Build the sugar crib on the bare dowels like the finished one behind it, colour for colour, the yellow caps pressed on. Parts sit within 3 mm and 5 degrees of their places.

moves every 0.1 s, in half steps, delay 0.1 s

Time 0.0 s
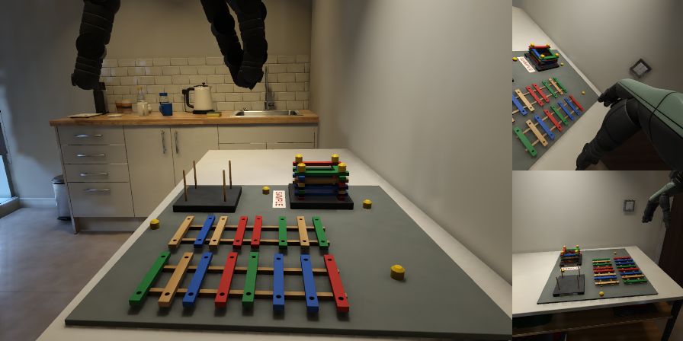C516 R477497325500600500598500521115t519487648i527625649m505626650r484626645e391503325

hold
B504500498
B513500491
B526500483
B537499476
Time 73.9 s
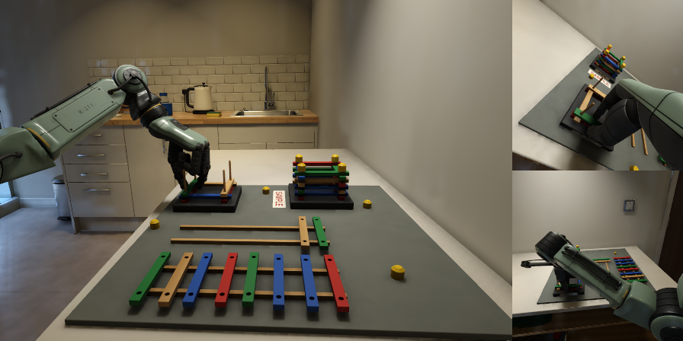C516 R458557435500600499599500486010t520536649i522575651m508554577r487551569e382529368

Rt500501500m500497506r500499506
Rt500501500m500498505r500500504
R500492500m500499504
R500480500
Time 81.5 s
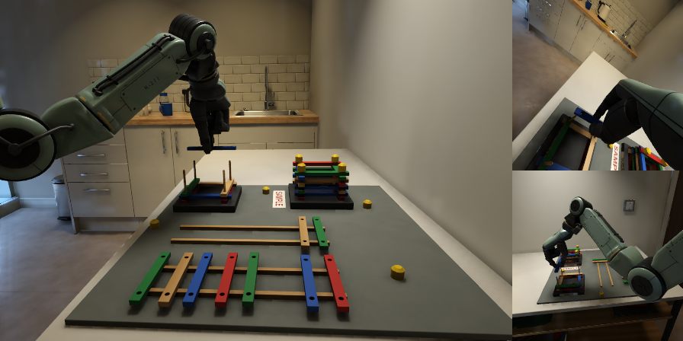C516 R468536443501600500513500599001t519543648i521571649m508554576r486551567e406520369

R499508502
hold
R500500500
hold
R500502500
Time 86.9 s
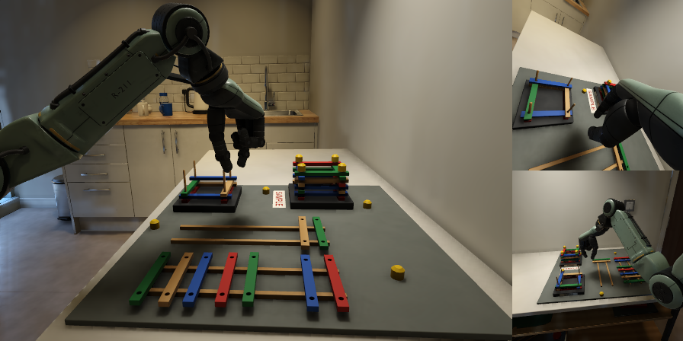C516 R486538405501600500565499576010t519536648i521577650m508552590r487549580e401526354

R546522405497560501500
R546522408498558499500
R546522408498556499500
R545524407498554499500
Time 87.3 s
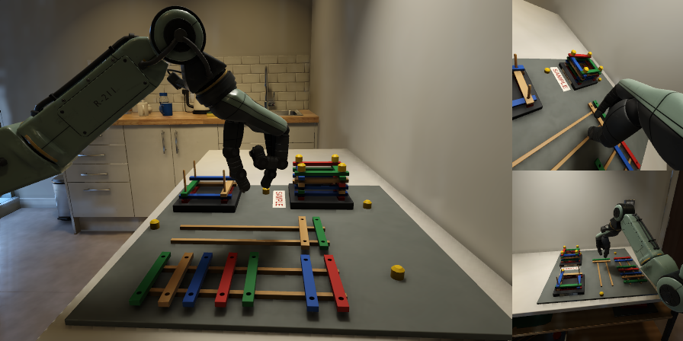C516 R496542385500600501592500540010t519536648i521577650m508552590r487549580e399528349

R545524407498548499500
R546524408498542499500
R546524413498536499500
R542524417498526499500
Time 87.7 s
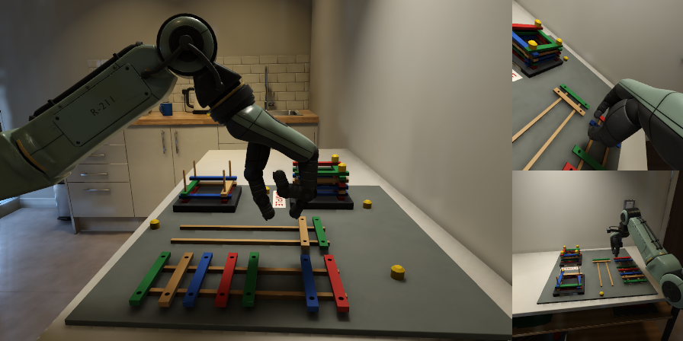C516 R506547364499600501600500504010t519536648i521577650m508552590r487549580e400528346

R534526433498514499500
R523528453
R513526475
R504522491
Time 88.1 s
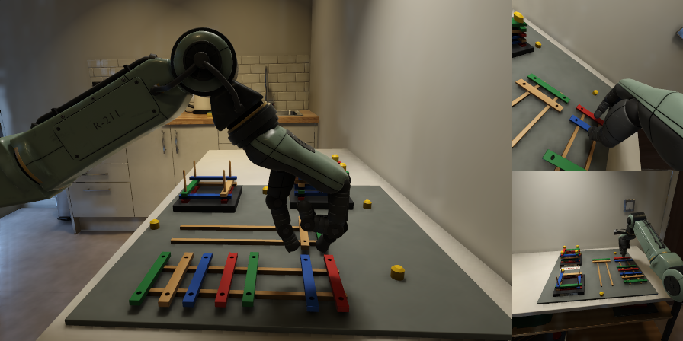C516 R513553349500600501600501491010t519536648i521577650m508552590r487549580e403527342

hold
R499504502498500499500
hold
hold
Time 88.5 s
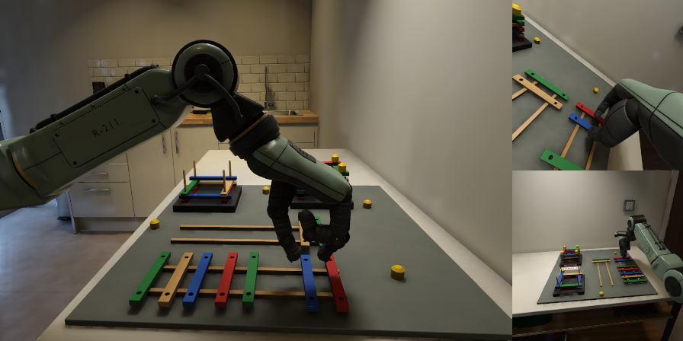C516 R514556348500600500600500491010t519536648i521577650m508552590r487549580e402527342

R500514500
R500528500
R497534501t501504499i500496499m500500499r500500499
R500530500t500500501i499500500m500501500r500500501
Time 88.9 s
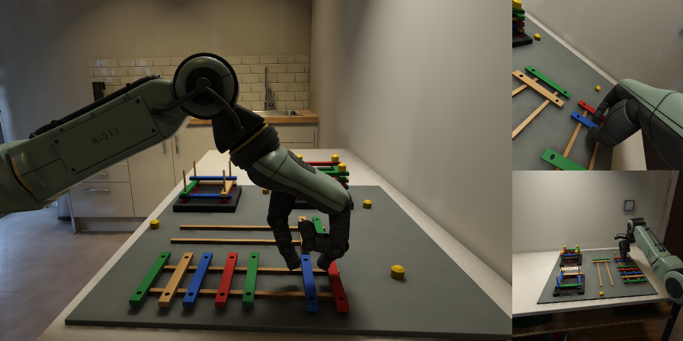C516 R514560348500600500600500491010t519536648i521577650m508552590r487549579e401527342

R500522500t500499500m500501500
R500514500t500503500i500497500m500500499r500500499
R498508499t500501500i500500501m500499500r500500499
Ri500500501
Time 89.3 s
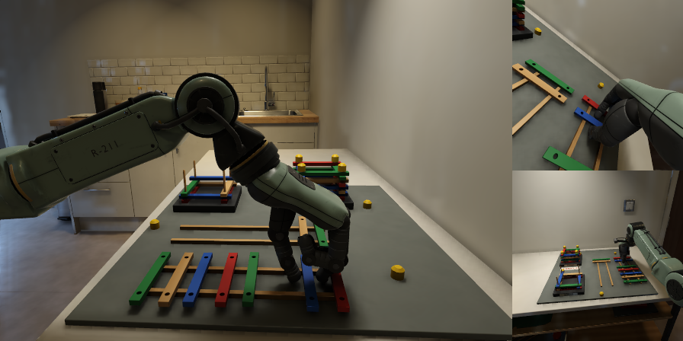C516 R514564348500600500600500491007t519538648i521575650m508553589r487549579e400528342

Rt501505499i501495499m500500499r500500499
Rt500500501i500499499m500500501r500500501
Ri500498500
Rt500502501i500497501m500500501
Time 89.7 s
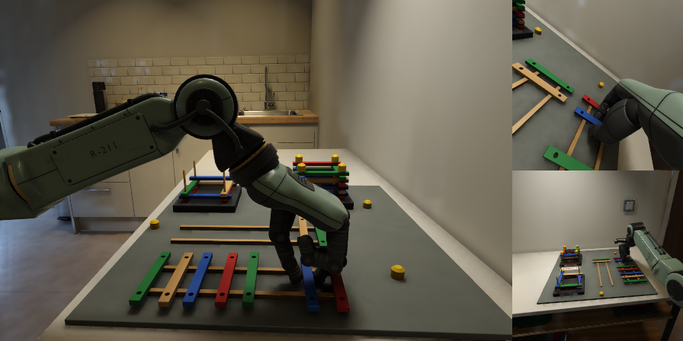C516 R514564348500600500600500491003t520540648i521572650m508552589r487549579e400528342

Rt500506500
Rt500507500i501494500
Rt500504499i501496499
Rt501508497i502491497m500500498r500500498
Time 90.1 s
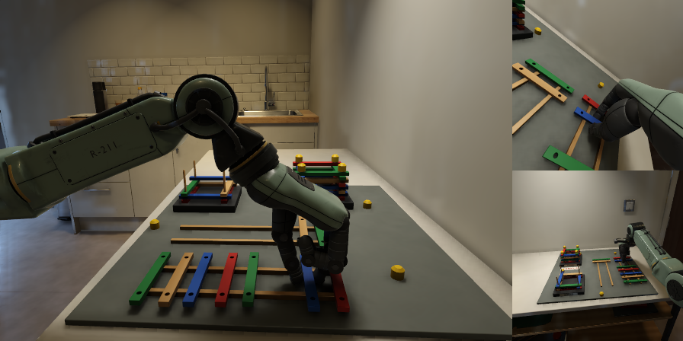C516 R514564348500600500600500491001t519542650i521571651m508552590r487549580e400528342

Rt501512495i502487495m500499496r500500496
Rt501514495i502486495
Rm500500496r500500496
Rt502513496m500500496r500500497
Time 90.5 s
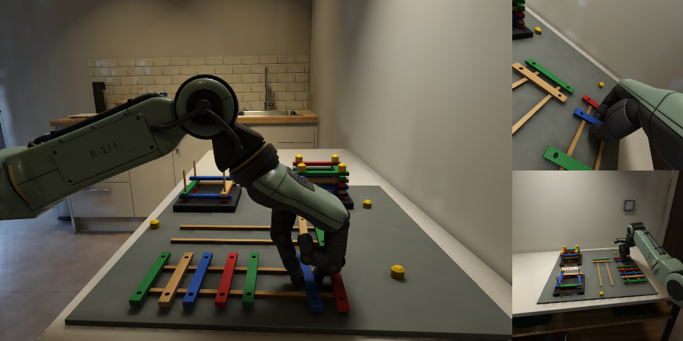C516 R514564348500600500600500491000t519542649i522570650m508551586r487549576e400528342

R499498502m500500496r500500497
R499484502m500500496r500501497
R497468505
R487452523500494500500m500500496r500501497
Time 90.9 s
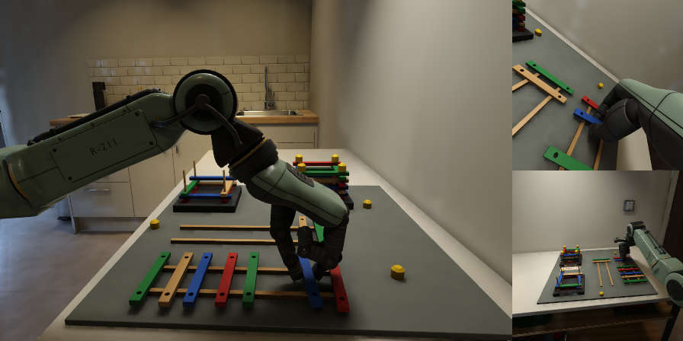C516 R514563348500600500600500491000t519542649i522570650m508552581r487549572e400528342

R472442544500484500500
R457446565500470500500m500501497r500501497
R448456579499458502500
R446462582499448502500
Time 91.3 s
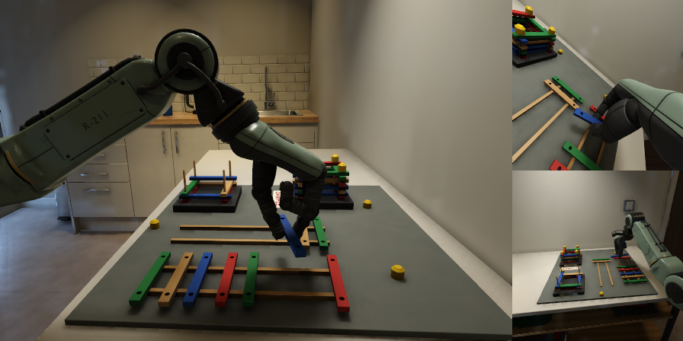C516 R508551357501600500600499504000t519542649i522570650m508552577r487550569e399528343

R448464583501440503500t503513496m500501499r500501499
R448466583501436503500
R446466582502434501500
R446468582502432501500
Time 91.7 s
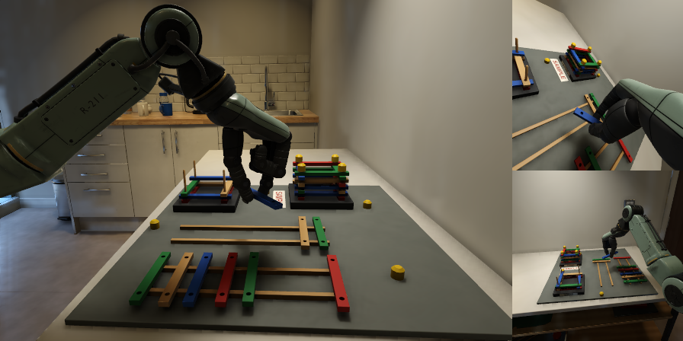C516 R495542377501600499586500551000t520542649i522570650m508554576r487551567e397529345

R447470580502432501500
R447474585502434501500
R444482588501436503500
R444490588501442503500
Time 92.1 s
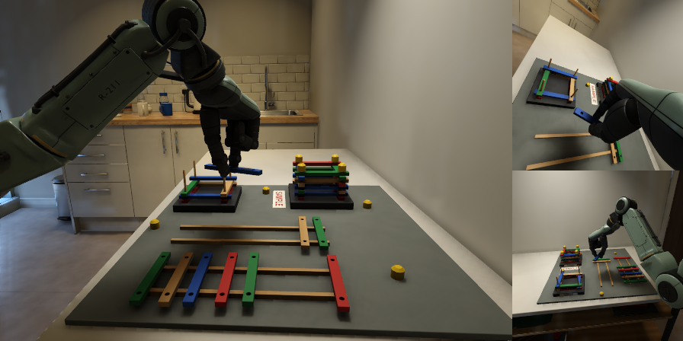C516 R483536396502600499551500586000t520542649i522570650m508554576r487552567e401527349

R445496586502448501500
R449500577502460501500
R457500565502472501500
R466504552502484501500
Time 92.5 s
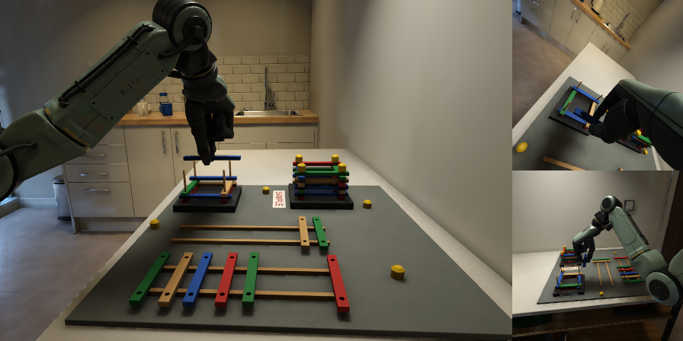C516 R471535413502600499518500598000t520542649i522570650m508554576r487552567e403525355

R474508541
R484512523
R494512508502500501500
hold
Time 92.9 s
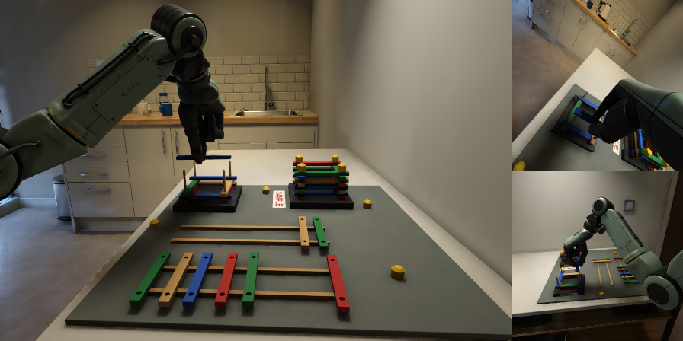C516 R467537421502600499514500599000t520542649i522570650m508554576r487552567e401525358

R500502500
hold
hold
R497512501
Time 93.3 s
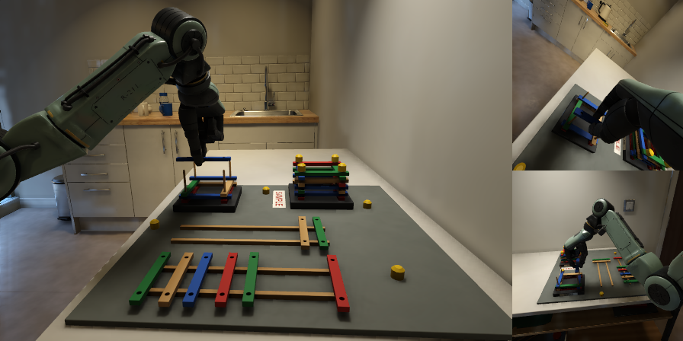C516 R466538421501600500513500599000t520542649i522570650m508554576r487552567e401526358

R497524501
R498524499
R498518499
R500514500
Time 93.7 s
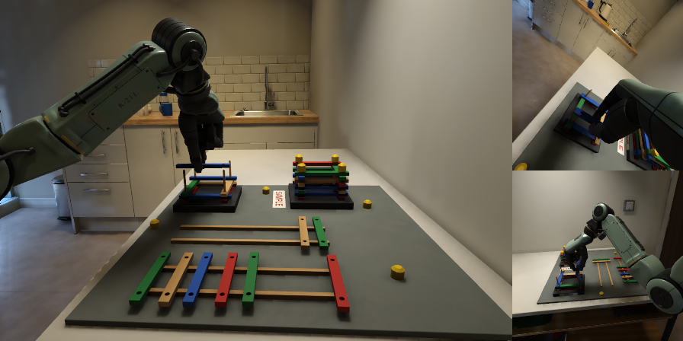C516 R466542421501600500513500599000t520542649i522570650m508554576r487552567e399527357

R500510500
R500506500
hold
hold
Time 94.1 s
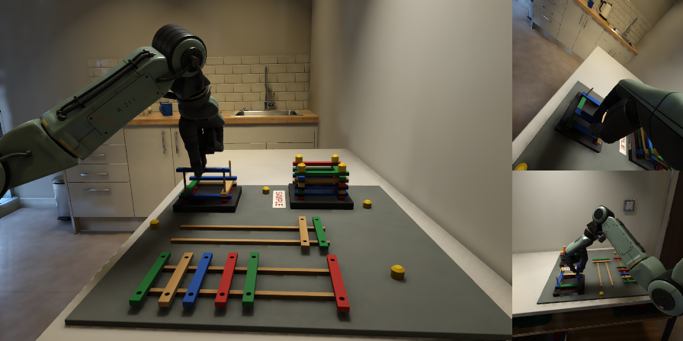C516 R466544421501600500513500599000t520542649i522570650m508554576r487552567e398527357

hold
R500506500
R500514500
R500526500
R500534500
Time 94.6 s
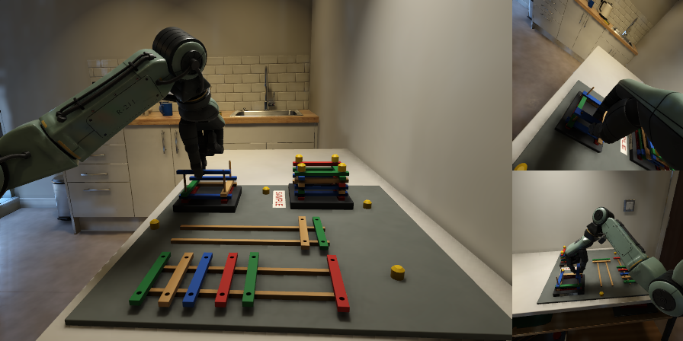C516 R466546421501600500513500599000t520542649i522570650m508554576r487552567e397527357

R498536499
R500534500
R500524500
R500514500
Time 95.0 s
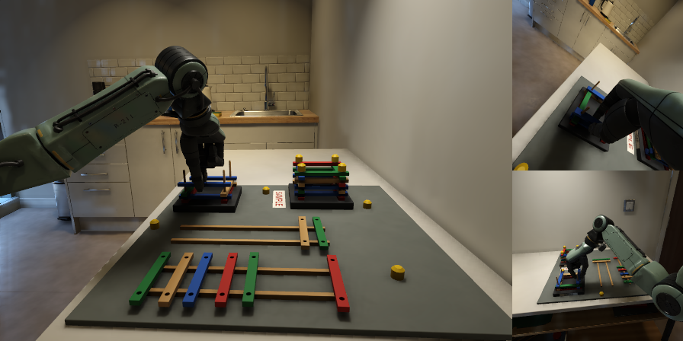C516 R466553421501600500513500599000t520542649i522570650m508554576r487552567e395528355

hold
hold
hold
Rt502507498i501494498
Rt500501500i500499500
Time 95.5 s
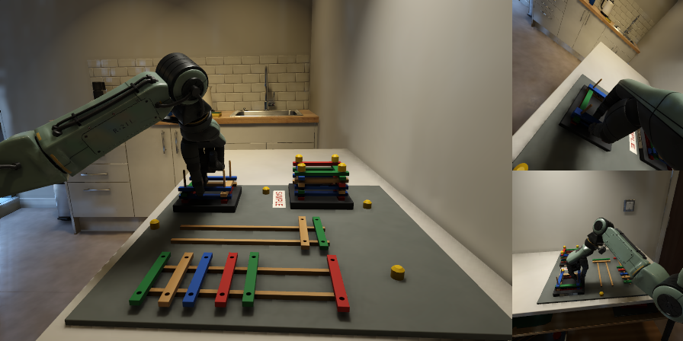C516 R466555421501600500513500599000t520542649i522570650m508554576r487552567e394529355

Rt500499500i500501500
hold
Rt500499500i500500499
Rt500499500i500501500
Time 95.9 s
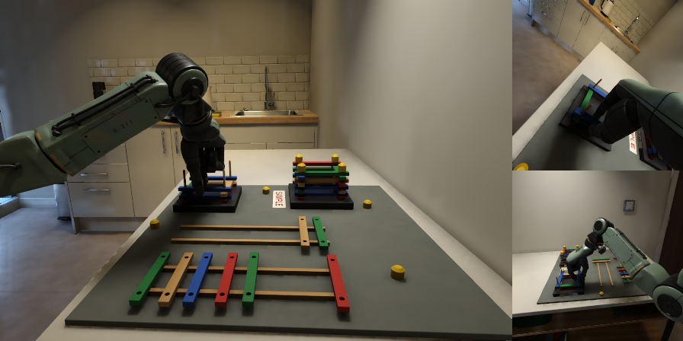C516 R466555421501600500513500599003t520540649i522571651m508554576r487552567e394529355

Rt500495500i499505500m500500501r500500501
Rt500494500i499506500m500500502r500498505
Rt500496500m500499508r500497508
Rt500499500m500499506r500497508
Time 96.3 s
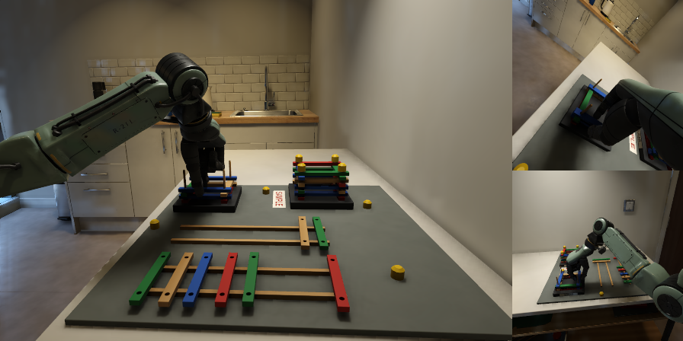C516 R466555421501600500513500599009t520536649i521575650m508554577r487551569e394529355

Rm500497506r500499506
Ri500499500m500498505r500500504
hold
hold
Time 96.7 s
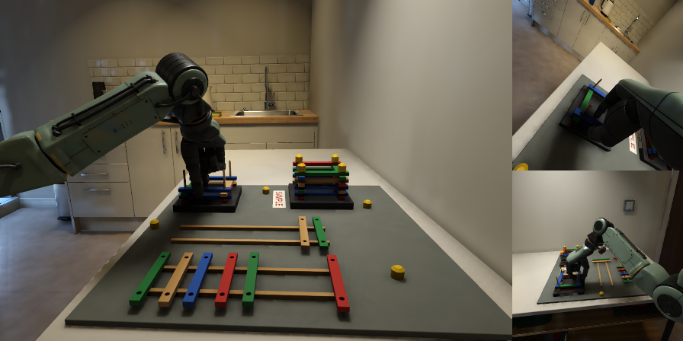C516 R466555421501600500513500599010t520535649i521578650m508551585r487548578e394529355

R500492500m500501502r500500501
R498478499
R499458497
R503434492m499501501
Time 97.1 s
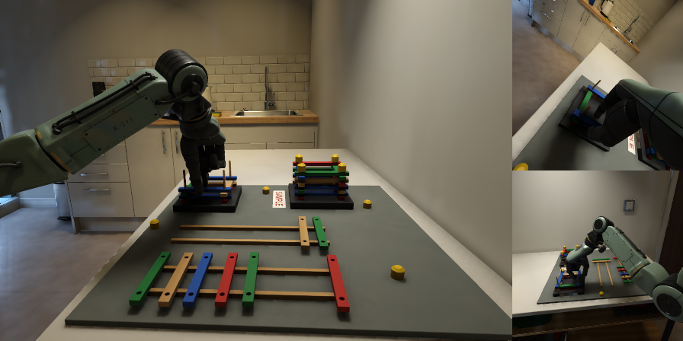C516 R466553421502600500513500599010t520535649i521577650m508551588r487548580e395528355

R508428478500506500500
R511442459499516502500
R517464436499530502500
R525484415500546500500
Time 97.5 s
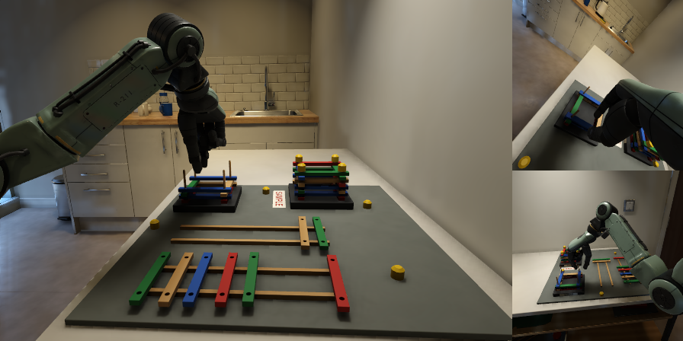C516 R467539416502600500519500598010t520535649i521577650m508552589r487548580e399527355

R528502407500558500500
R525510411499564502500
R522516418499566502500
R523520421500566500500
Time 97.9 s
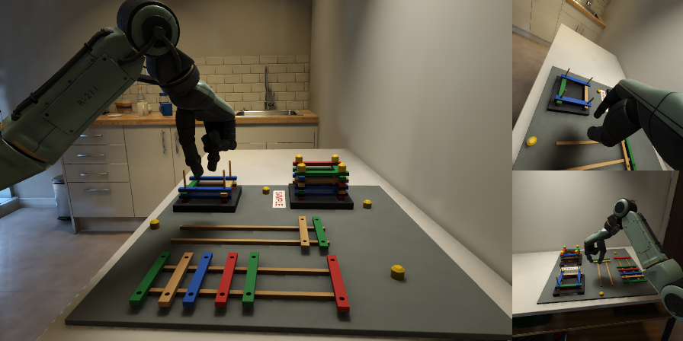C516 R473538397501600500557499582010t520535649i521577650m508552589r487548580e392530349

R522522423498566499500
R522524423498566499500
R522526418498566499500
R524526412497566501500
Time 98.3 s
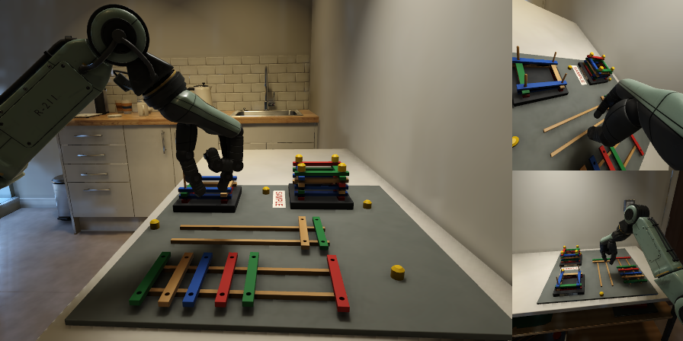C516 R478543379500600501590500544010t520535649i521577650m508552589r487548580e383533345

R525526411497560501500
R527528412498552499500
R523532424498538499500
R516532441498520499500
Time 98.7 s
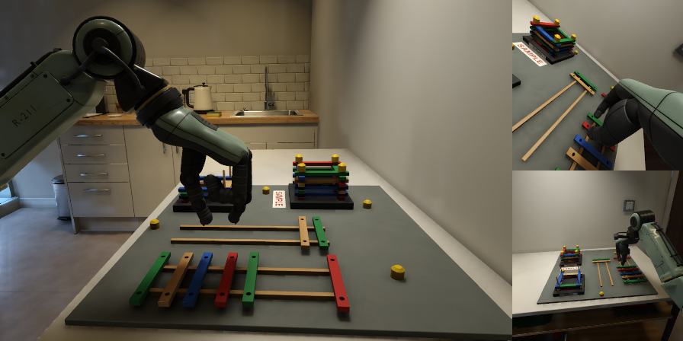C516 R482547362500600501600500504010t520535649i521577650m508552589r487548580e379533342

R510532461
R504526483
R501516496
R500506500
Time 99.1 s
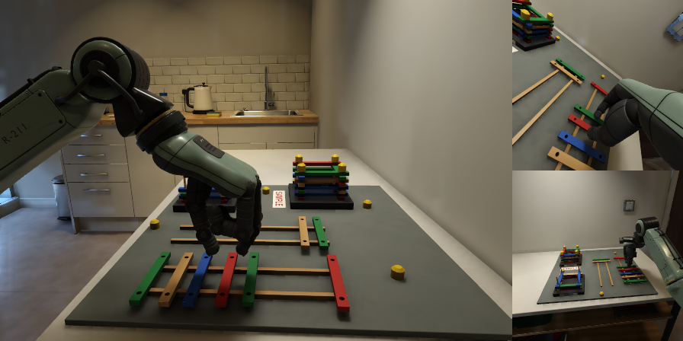C516 R486555351500600501600500491010t520535649i521577650m508552589r487548580e378534341

hold
hold
hold
R499516502t500502500i500498500
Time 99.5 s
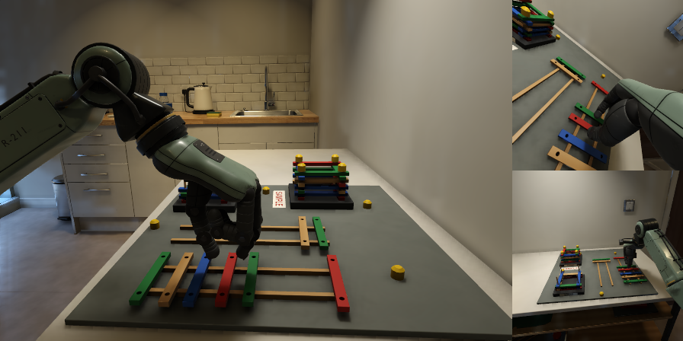C516 R486555351500600500600500491010t520535649i521577650m508552589r487548580e377534341

R499530502t500506499i500495499m500500499r500500499
R497534501t500502500i500498500m500500501r500500501
R500530500r500500501
R500522500
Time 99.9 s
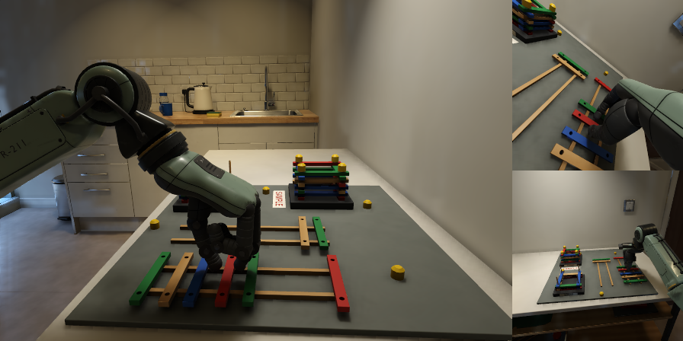C516 R485561351500600500600500491005t520538649i521574650m508552589r487548580e375534341

R500514500
Rr500500499
R500502500
hold
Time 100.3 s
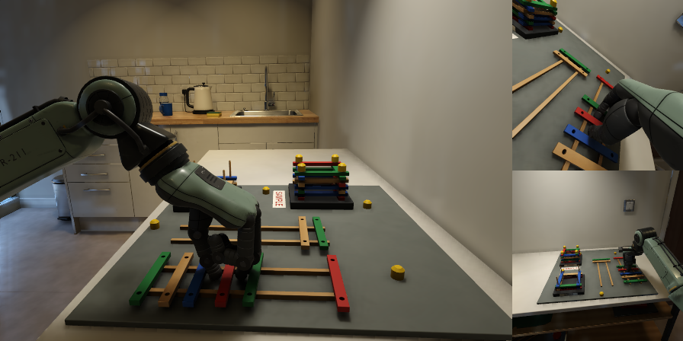C516 R486564351500600500600500491006t520538649i521575650m508552590r487548580e374534341

hold
Rt500504500i500496500
Rt500506500i501495500
Rt500506500i501494500
Rt500501500i500498500
Rt500505498i500494498m500500499
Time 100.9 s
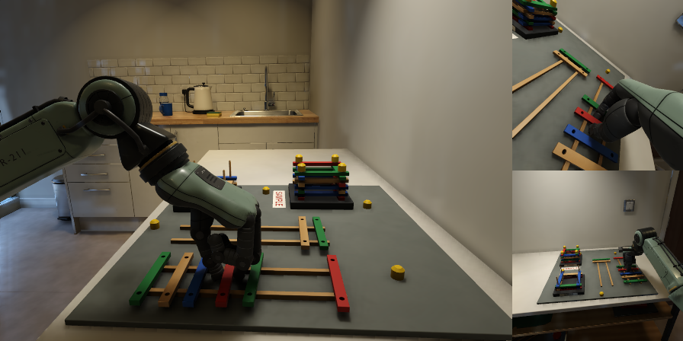C516 R486564351500600500600500491001t520541649i522571651m508552590r487548579e374534341

Rt501510496i502490496m500500496r500500497
Rt501514495i502487495r500500496
Ri502488496m500500496
Rm500500496r500500497
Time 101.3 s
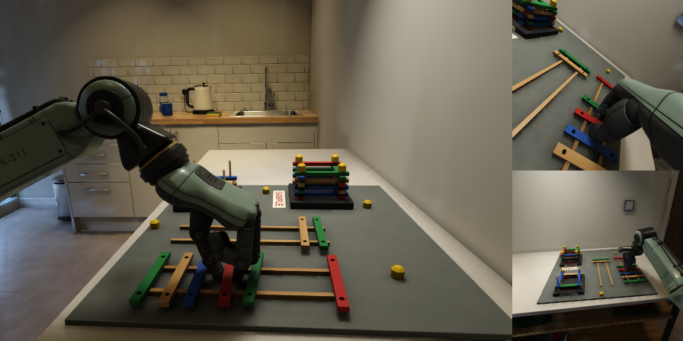C516 R486564351500600500600500491000t520542648i522570650m508552587r487548577e374534341

Rr500500497
R500492500m500500496r500500497
R499480502t502512497m500500496r500501497
R498462513r500501497
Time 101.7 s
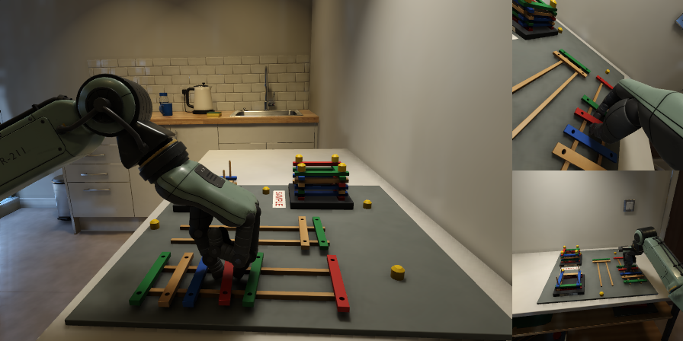C516 R485563351500600500600500491000t519543648i522570650m508552582r487548573e374534341

R498442535m500500496r500501497
R496438558
R495446577m500501497r500501498
R495452589499502502500
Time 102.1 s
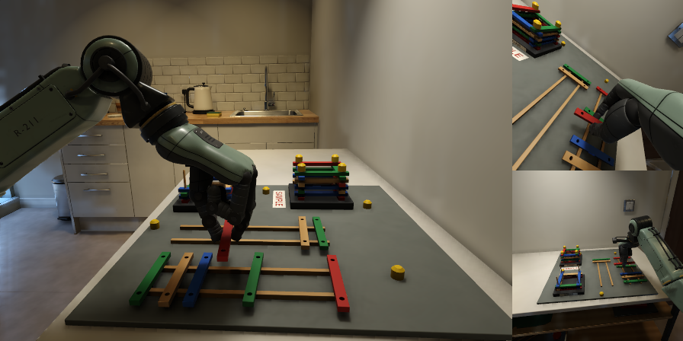C516 R485551360501600500600499491000t519543649i522570650m508553577r487550569e378534342

R494456590
R492456592500502500500m500501499r500501499
R492458592
R494464593502502501500
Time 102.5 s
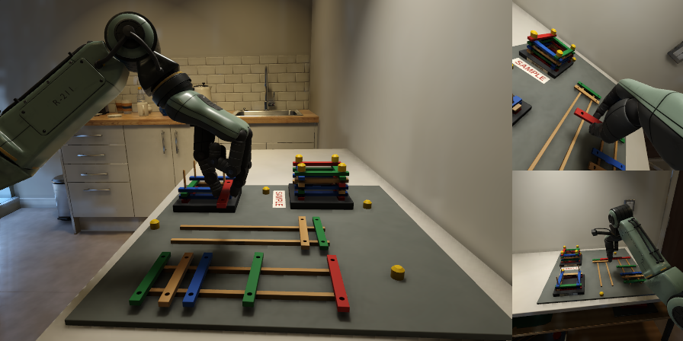C516 R483541381501600499599499489000t519543649i522570650m508554576r487551568e386532349

R495472596
R493482598499502502500
R492490599
R492496599
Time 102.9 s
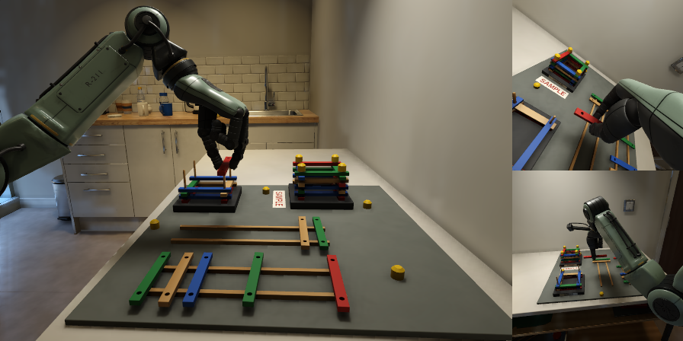C516 R482536400500600499599500487001t519543649i522570650m508554576r486551568e393528360

R492498596
R494500590
R494500579501502498500
R496502563
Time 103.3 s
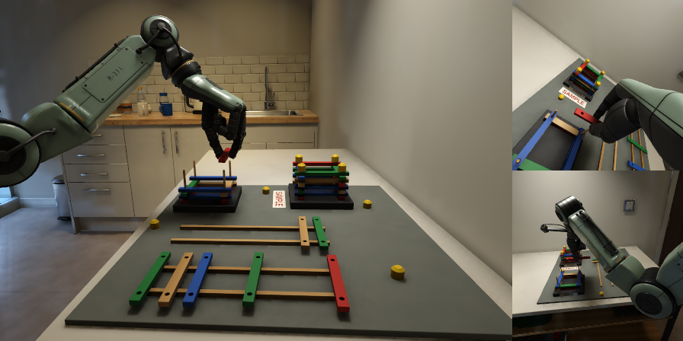C516 R480535423500600498599500487001t519543649i522570650m508554576r486551568e397524372

R496504548
R497508532502500501500t503512496
R499510516
R499510504
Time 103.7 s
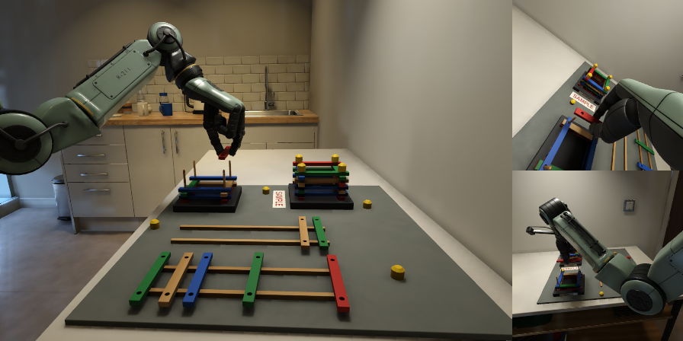C516 R480537433500600498599500486001t520543648i522570650m508554576r486551568e398521378

hold
hold
hold
R501514498500498500500
